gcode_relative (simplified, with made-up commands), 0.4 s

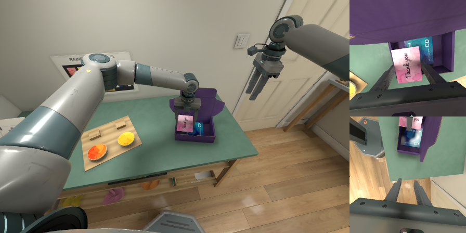R 674 -275 302, -1 0 -100, 100 7 -1, 44. L 625 23 104, -1 1 -100, 4 -100 -1, 89. Base. Head 9 46. Camera 137 11 656, 69 10 -72, 15 -99 0

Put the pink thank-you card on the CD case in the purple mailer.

T1 G91 G1 X0.0 Y-1.0 Z-0.2
T2 G91 G1 X7.1 Y-34.1 Z-3.0 A0.0 B0.0 C0.0 S79.1
